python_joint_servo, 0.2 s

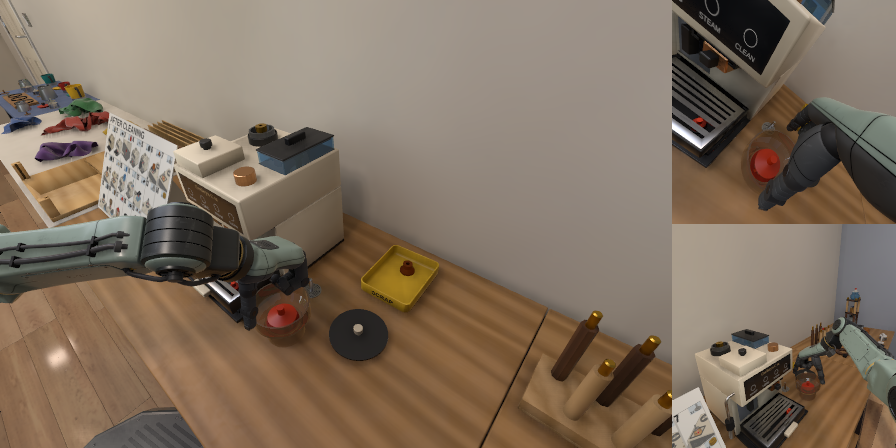R joints 62 -3 101 31 -75 -56, 375 -314 845, 2 0 -100, 99 -15 2, 79, tips 19 -11 148, 19 123 149, 8 53 89, -13 48 79. Torso joints 757. Camera 82 -630 1309, 68 42 -60, 49 -87 -6
arm.servo_j([1.087, -0.058, 1.764, 0.542, -1.318, -0.971])
arm.gripper.move(0.079)
arm.move_thumb(0.019, -0.011, 0.148)
arm.move_index(0.019, 0.123, 0.149)
arm.move_middle(0.008, 0.053, 0.089)
arm.move_ring(-0.013, 0.048, 0.079)
torso.move(0.757)

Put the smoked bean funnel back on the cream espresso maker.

arm.servo_j([1.087, -0.059, 1.708, 0.551, -1.267, -1.004])
arm.gripper.move(0.083)
arm.move_thumb(0.020, -0.013, 0.148)
arm.move_index(0.020, 0.124, 0.149)
arm.move_ring(-0.014, 0.049, 0.079)
